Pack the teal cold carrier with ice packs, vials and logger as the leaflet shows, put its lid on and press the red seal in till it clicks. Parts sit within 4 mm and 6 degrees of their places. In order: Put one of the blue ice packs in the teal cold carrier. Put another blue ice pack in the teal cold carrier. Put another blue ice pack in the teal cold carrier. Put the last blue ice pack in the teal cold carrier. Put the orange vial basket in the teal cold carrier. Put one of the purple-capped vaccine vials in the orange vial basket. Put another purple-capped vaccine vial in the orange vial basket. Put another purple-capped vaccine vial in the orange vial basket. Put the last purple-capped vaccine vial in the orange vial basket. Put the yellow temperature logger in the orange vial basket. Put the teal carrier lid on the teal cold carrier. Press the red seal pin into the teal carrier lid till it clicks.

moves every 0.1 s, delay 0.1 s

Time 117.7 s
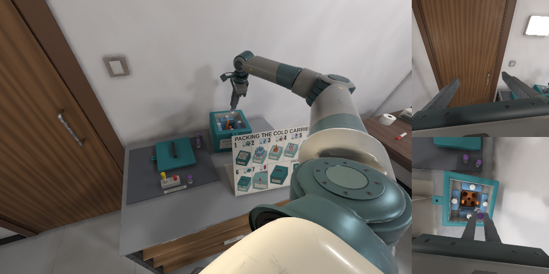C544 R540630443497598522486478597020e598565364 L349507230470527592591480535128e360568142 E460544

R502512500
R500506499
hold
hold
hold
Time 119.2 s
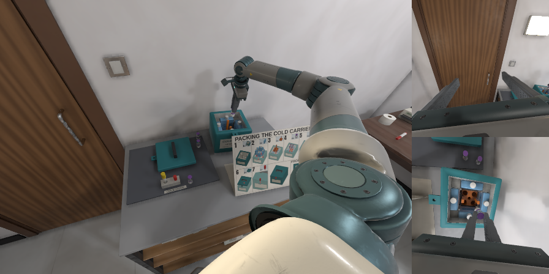C544 R540635443497597522486478596020e598567364 L349507230470527592591480535128e360568142 E460544

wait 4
R501504498
R502511498
R503524498500499500500
R503536498
R502546499
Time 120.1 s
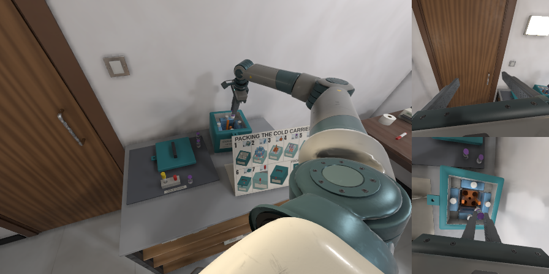C544 R541639443497598522485478596020e598567364 L349507230470527592591480535128e360568142 E460544

R501551499
R501550499501500500500
R500545500
R500537500
R500529500
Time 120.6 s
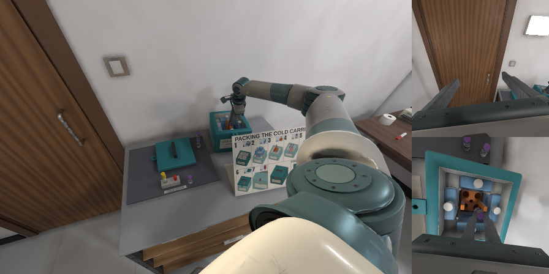C544 R541659443497597522485478596020e596574364 L349507230470527592591480535128e360568142 E460544

R501523500
R500519499
R500516499
R501515499
R501512499
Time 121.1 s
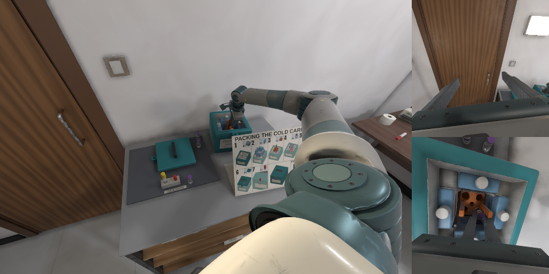C544 R541668443497597522485477596020e594578364 L349507230470527592591480535128e360568142 E460544

R500508499
R500504499
hold
hold
hold
hold
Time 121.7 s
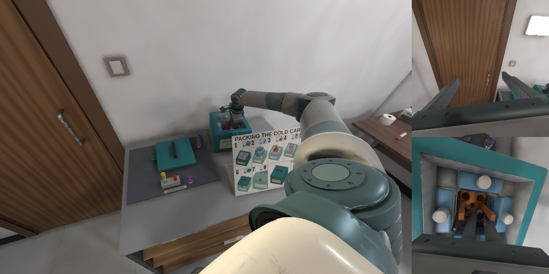C544 R541671444497597523485477596020e593579364 L349507230470527592591480535128e360568142 E460544

R501500499500500500510
R501500499500500500504
hold
hold
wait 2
R500492500
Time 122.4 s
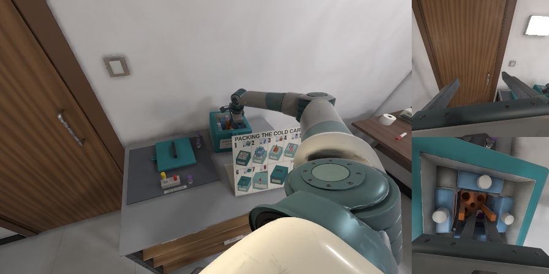C544 R541672443497597523485477596024e593580364 L349507230470527592591480535128e360568142 E460544

R500484500
R500468500
R500454499e508480500
R498440499
R494435497500500500520
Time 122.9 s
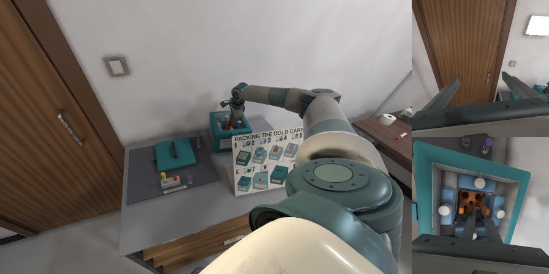C544 R541661443497597523485477596024e595576364 L349507230470527592591480535128e360568141 E460544

R477442496
R458455494
R441470492499500500500
R432480491
R429486490
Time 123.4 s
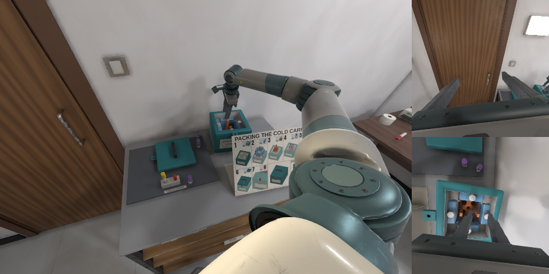C544 R527642442497597522485477596044e592570367 L349507230470527592591480535128e360568142 E460544

R428489490
R430496490
R433505490
R444525492
R457543494
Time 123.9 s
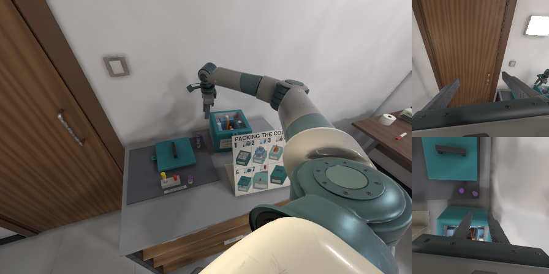C544 R499640438497598522485478596044e573573374 L349507230470527592591480535128e361568142 E460544

R473556496
R485558497e480523498
R495549498501500501500
R499537499
R501523499
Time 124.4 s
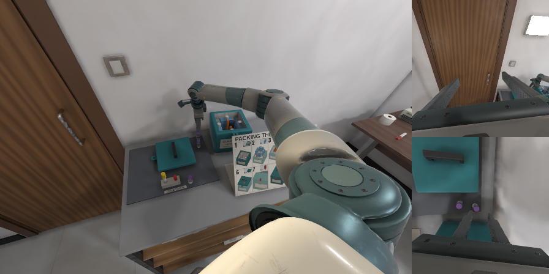C544 R489661437497597522485478596044e561582374 L349507230470527592591480535128e361568141 E460544

R501514499
hold
hold
hold
hold
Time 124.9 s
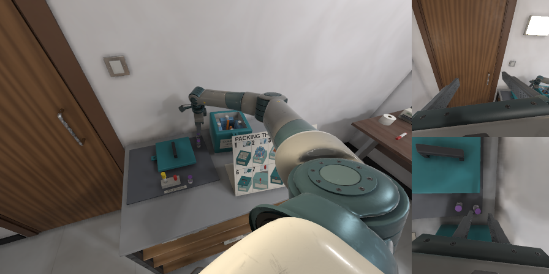C544 R489666437497597522485477596044e561585374 L349507230470527592591480535128e361568141 E460544

R501503500
R500508499
R500517499
R499522499
R500522499
R500518499
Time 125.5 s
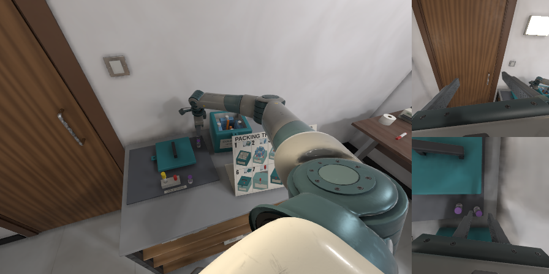C544 R489672437497597522485477596044e559587373 L349507230470527592591480535128e361568142 E460544

R501512499
R501508499
hold
hold
hold
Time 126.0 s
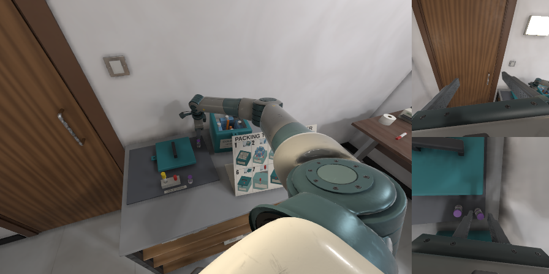C544 R489676437497597522485477596044e558589373 L349507230470527592591480535128e361568141 E460544

R500499499500500500473
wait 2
R501499500
hold
R501499500500500500496
hold
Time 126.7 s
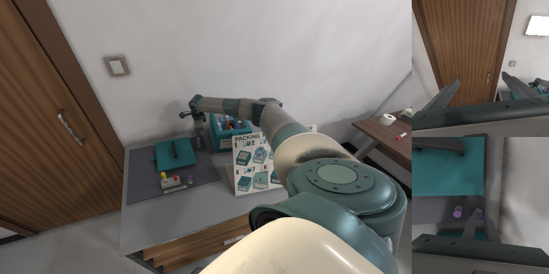C544 R488676437497597522485477596020e558590373 L349507230470527592591480535128e361568141 E460544

hold
R501493499
R501485499
R501471499
R502458499
R503444500
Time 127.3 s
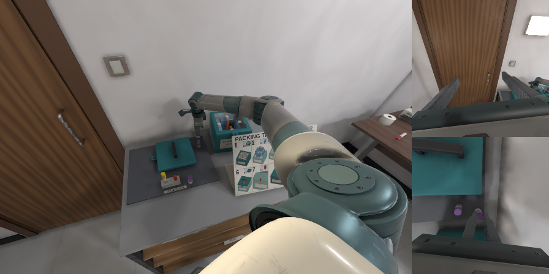C544 R488671436497597523485477596020e559588373 L349507230470527592591480535128e361568141 E460544

R505436500
R511433500
R520434501
R532439503
R542445505
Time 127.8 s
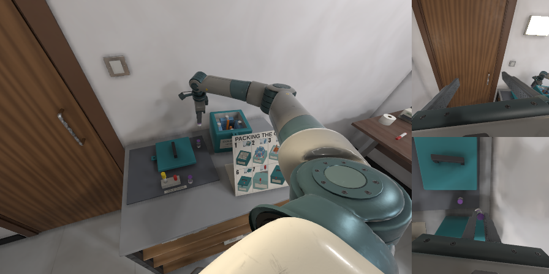C544 R492646437497597523485477596020e565577375 L349507230470527592591480535128e361568142 E460544

R552454506
R559463506
R563470507
R564477507
R559491506
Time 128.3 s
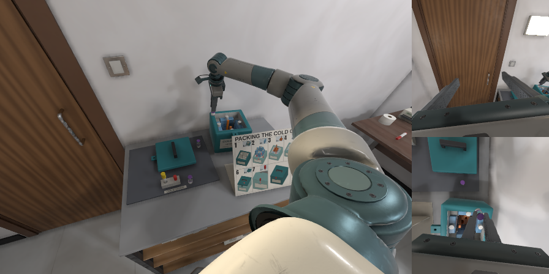C544 R514629440497597523485477596020e581568372 L349507230470527592591480535128e361568142 E460544

R550505505
R532515503
R517518502
R506515501
R502511500
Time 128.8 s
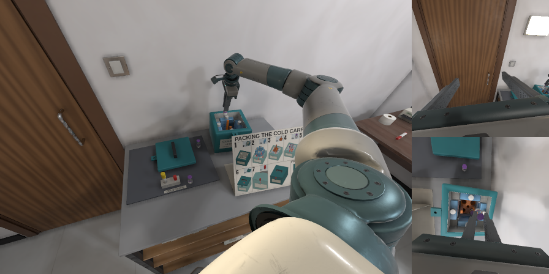C544 R529632442497597522485478596020e592567367 L349507230470527592591480535128e360568142 E460544

hold
hold
R501500498
hold
hold
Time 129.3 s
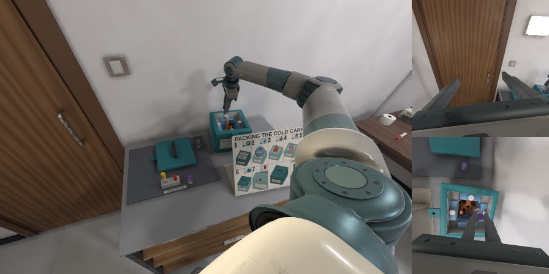C544 R529634442497597522485477596020e592568367 L349507230470527592591480535128e360568142 E460544

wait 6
R500504499
R500512498499500500500
R500525497
R500536497498500500500
R500545498
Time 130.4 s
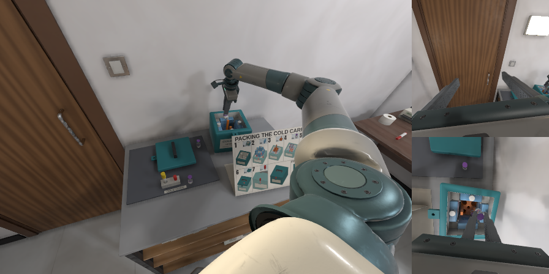C544 R529638441497598521485478596020e592569367 L349507230470527592591480535128e360568142 E460544

R501550499
R501550500
R501546500
R501538500
R501530500e493508501
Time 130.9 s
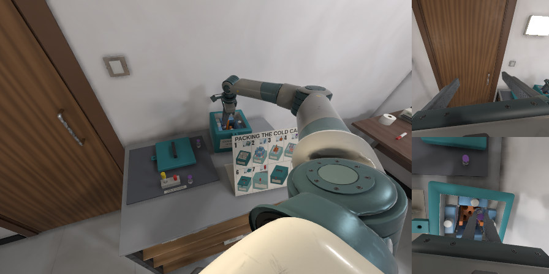C544 R529657441497598520485480597020e589576367 L349507230470527592591480535128e360568141 E460544

R500522500e492508502
R501518500e494506501
R501516499
R501515499
R500512499
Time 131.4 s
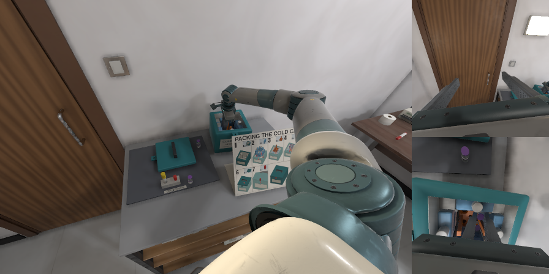C544 R529668442497598520485480597020e587579367 L349507230470527592591480535128e360568142 E460544

R500508499
R500504500
hold
R501500499
R501500499
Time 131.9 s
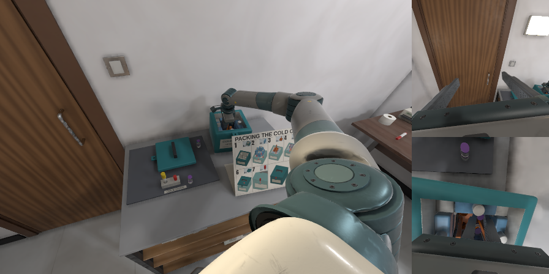C544 R529671442497598520485480597020e586581367 L349507230470527592591480535128e360568142 E460544

hold
hold
R501500499500500500510
R501500499500500500504
hold
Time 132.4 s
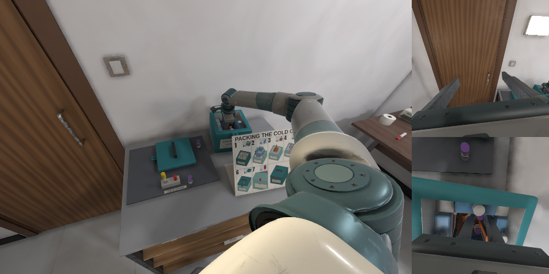C544 R529672442497598520485479597030e586581367 L349507230470527592591480535128e360568142 E460544

hold
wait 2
R500492499
R500484499
R501469500
R501455499
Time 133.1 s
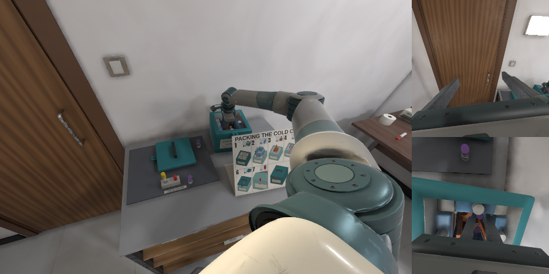C544 R529669442497598521485479597024e587580367 L349507230470527592591480535128e360568141 E460544

R500442499
R499435496499500500520
R492437485498500500500
R485445471496500499500
R477465456493500499500
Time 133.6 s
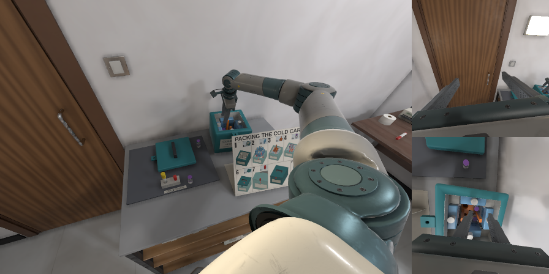C544 R528646439497598520485480597044e591572367 L349507230470527592591480535128e360568142 E460544

R470485445491500499500
R467500438490500498500
R465509435490500498500
R465512434490500498500e485506506
R464512434490500499500
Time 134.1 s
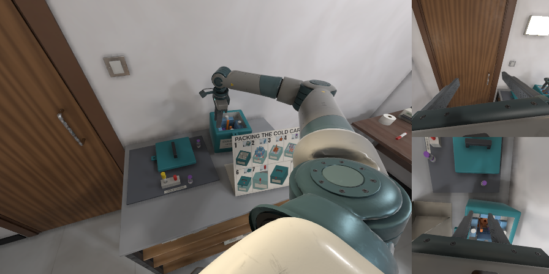C544 R515642417499600509485491598044e590571368 L349507230470527592591480535128e360568142 E460544

R464511434490500499500
R464512434490500499500
R464512434489500499500
R465511435489500499500
R465511435489500499500
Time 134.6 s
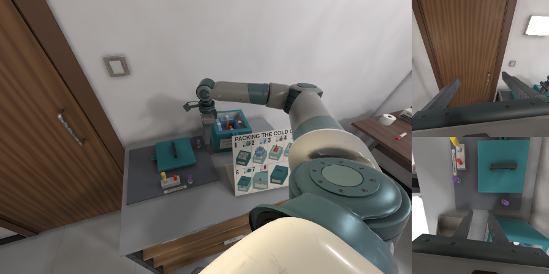C544 R500647391501600496485504599044e583575370 L349507230470527592591480535128e361568142 E460544

R465512435490500499500
R466514436490500499500
R467518439491500499500e466520504
R473528448492500499500e469521502
R480536460494500499500
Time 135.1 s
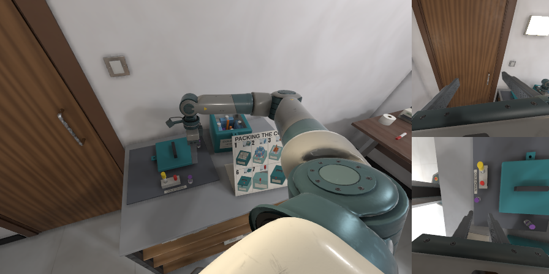C544 R486653366503598482485518597044e571582372 L349507230470527592591480535128e361568142 E460544

R489536476
R495530488
R499521496499500501500
R500513499
hold
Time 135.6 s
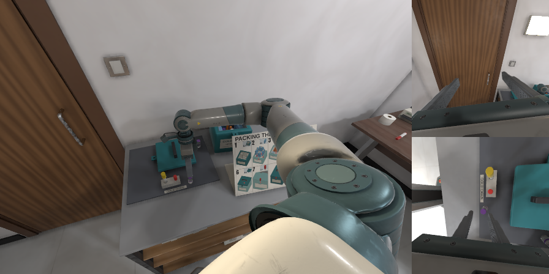C544 R482665358504597478485522596044e564589372 L349507230470527592591480535128e361568142 E460544

hold
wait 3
R502499500
R502499501
hold
R502500500
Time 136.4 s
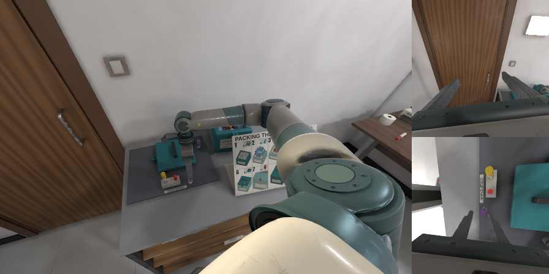C544 R482666358503597478485522596044e565590371 L349507230470527592591480535128e361568142 E460544

hold
hold
R501503500
R501508500
R501516500
R500522500
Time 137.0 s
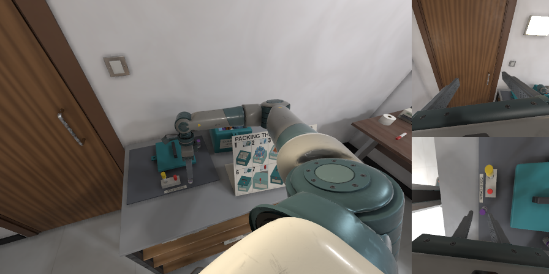C544 R482668358503597478485522596044e565590371 L349507230470527592591480535128e361568142 E460544

R500522500
R501518499
R501512500
R501508499
hold
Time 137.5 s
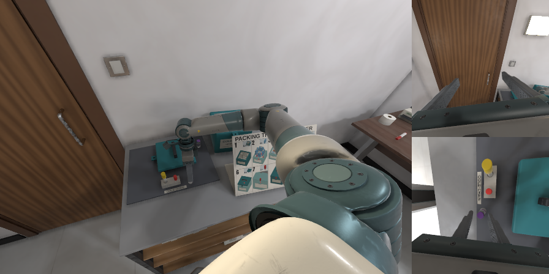C544 R482675358503597478485523596044e564594370 L349507230470527592591480535128e361568142 E460544

hold
R501500500
R501500500500500500473
hold
hold
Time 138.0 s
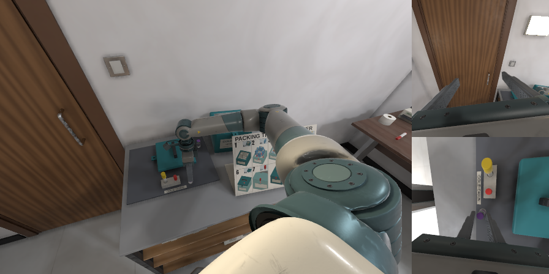C544 R482676358503597478485522596020e564595370 L349507230470527592591480535128e361568142 E460544

hold
hold
R501499500500500500496
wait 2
R501493499
R501485499
R501470500
R501456500
R503442502
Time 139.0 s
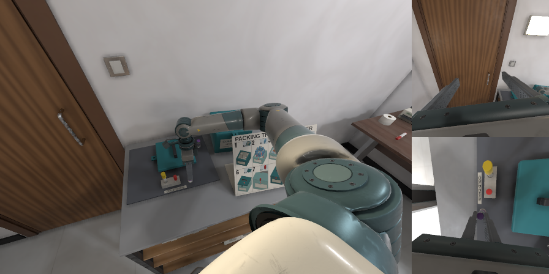C544 R482672358503597478485522596020e564593370 L349507230470527592591480535128e361568142 E460544

R504434504
R510433511
R516437520
R525446533
R531457543
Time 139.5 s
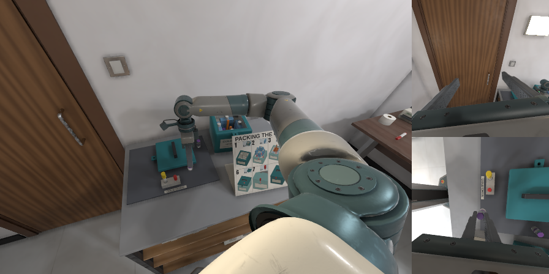C544 R484648361503598478485522596020e568582373 L349507230470527592591480535128e361568142 E460544

R537471551e525477498
R540481555
R542488557
R542490558
R542491558
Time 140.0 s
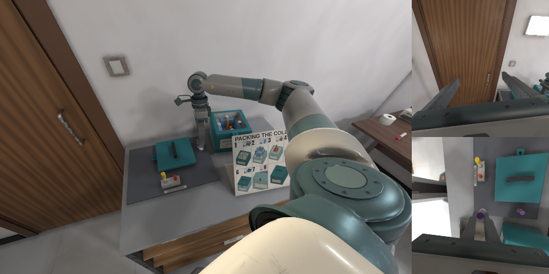C544 R498635381503597477485523596020e577573372 L349507230470527592591480535128e361568142 E460544

R542492559
R542492559
R542492558
R542492558
R542493558
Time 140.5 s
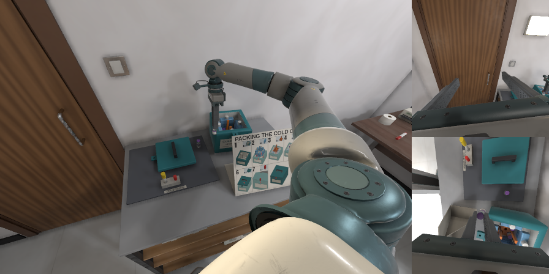C544 R514632405503597477485523596020e582570371 L349507230470527592591480535128e360568142 E460544

R539495555
R535498550
R526504537
R517509523
R509510511
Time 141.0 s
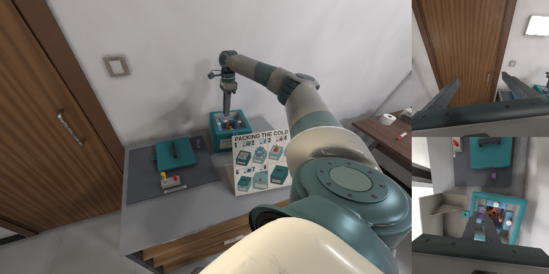C544 R529631427502597477485524596020e577568373 L349507230470527592591480535128e360568141 E460544

R504509504
hold
hold
hold
hold
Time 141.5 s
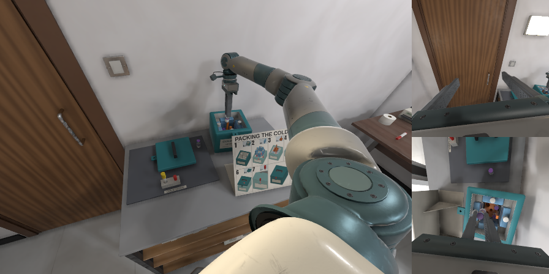C544 R531634430503597478485522596020e576569373 L349507230470527592591480535128e360568141 E460544

hold
hold
R500499498
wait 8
R501505499
R501512500501500500500
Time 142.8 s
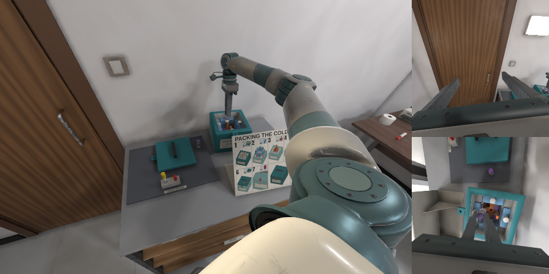C544 R531634429503597478485522596020e576569373 L349507230470527592591480535128e361568141 E460544

R501525501502500500500
R501536501
R501546501
R501550500
R501549499
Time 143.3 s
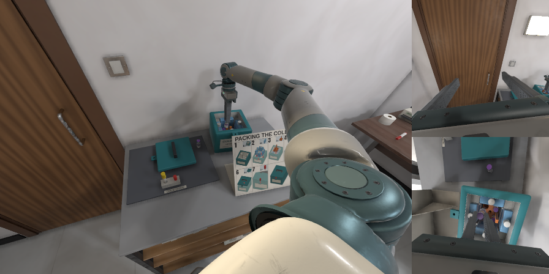C544 R531647430504598479485521597020e576573373 L349507230470527592591480535128e360568141 E460544

R501545498
R501538497
R501530498
R501523498
R501518498
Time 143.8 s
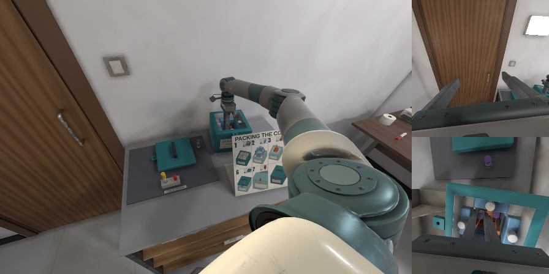C544 R531664430503598479485521597020e573581372 L349507230470527592591480535128e361568141 E460544

R501516499
R501515499
R501513499
R500509499
hold
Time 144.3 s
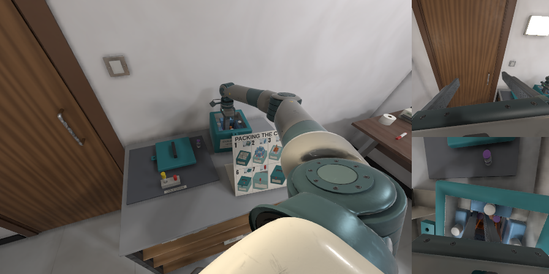C544 R531671429503598479485521597020e571584372 L349507230470527592591480535128e361568141 E460544

hold
hold
R501500499500500500510
R501500499500500500504
hold
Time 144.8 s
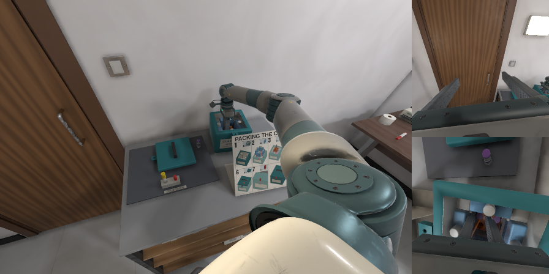C544 R531671430503598480485521597030e571584372 L349507230470527592591480535128e361568141 E460544

hold
hold
hold
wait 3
R500492499
R500483499
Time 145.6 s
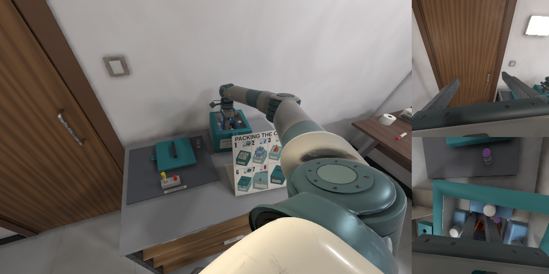C544 R532672429504598479485521597024e571585372 L349507230470527592591480535128e361568141 E460544

R500467499
R501453499
R499440499e511471503
R493435497500502500520
R476442493500506500500
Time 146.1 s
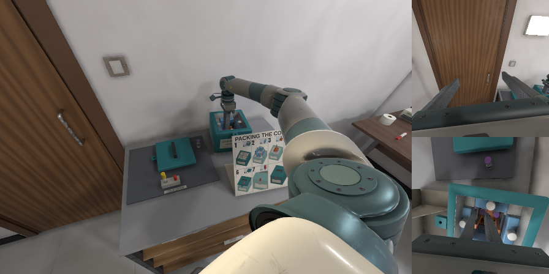C544 R531658429503598480485520597024e574578372 L349507230470527592591480535128e361568141 E460544

R457454489499511500500
R441468486499514500500
R432479484499516500500
R430490483499517500500
R431501483499517501500
